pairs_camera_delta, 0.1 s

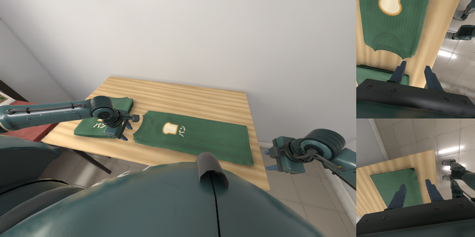R 366 169 479, 3 50 86, -20 85 -49, 51. L -243 70 567, 2 51 86, -19 85 -50, 48. Base. Head 12 50. Camera 627, 0 -64 -77

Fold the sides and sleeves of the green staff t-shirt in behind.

R: position x=+0 y=+0 z=+0 | L: position x=+0 y=+0 z=+0 | base forward=+3 left=+5 turn_left=+0.0 | head pan=-0.1 tilt=-0.2
